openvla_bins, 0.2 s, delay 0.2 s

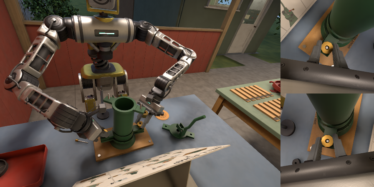R -153 161 578, 32 45 83, 69 48 -53, 27. L 1 138 638, -48 87 12, -72 -46 52, 27. Base. Camera 570, 11 -80 -58

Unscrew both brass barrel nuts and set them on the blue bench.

128 128 128 135 72 86 0 128 128 128 135 70 88 0 128 128 128
